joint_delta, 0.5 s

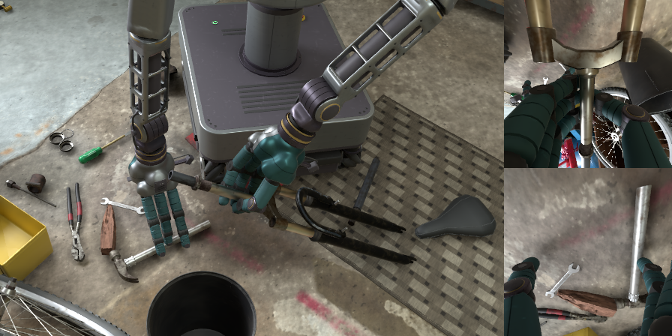R joints 38 117 -26 52 -56 -4 18, 377 -422 44, 3 -3 -100, 97 25 2, 202, tips 0 -120 232, 37 164 207, 0 119 234, -37 164 207. L joints 22 112 29 71 71 -16 73, 570 -211 290, 9 -50 -86, 99 -1 11, 0, tips 0 12 231, 37 -5 234, 0 -11 235, -37 -4 234. Torso joints 19. Camera 1372 -420 1402, -62 18 -76, 20 98 7

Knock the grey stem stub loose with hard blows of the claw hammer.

R478518469489239537782485t500501501i500500500m500476508r500499501 L501497502505499498504500t500482492i500504498m500511495r500510495
